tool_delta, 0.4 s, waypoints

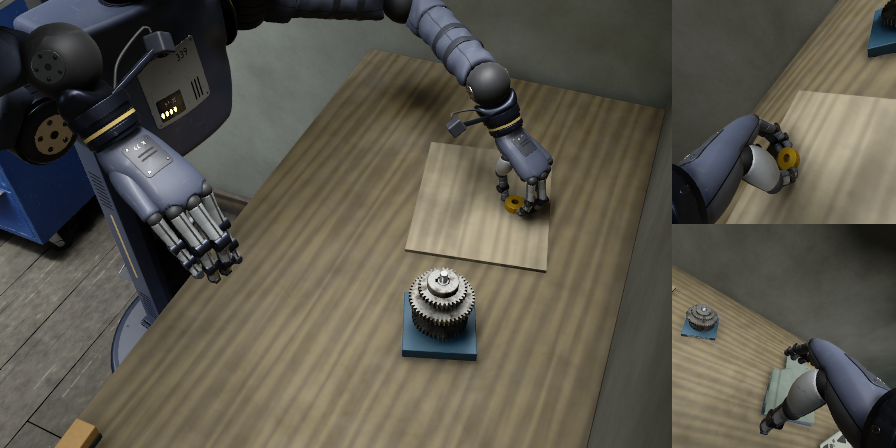R -188 534 508, 0 100 0, 80 0 -60, 96, tips 15 -12 123, 21 106 124, 4 106 125, -13 107 122, -28 104 102. L 281 858 872, 0 100 0, -66 0 75, 27, tips 15 -24 124, 24 -66 125, 7 -66 125, -10 -40 61, -21 -40 55. Base. Camera 1683, -4 72 70, 100 5 0

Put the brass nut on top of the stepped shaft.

R499500500 L512497443500500488485t503475492i498512496m499511495r500499497l500499498 B500500500
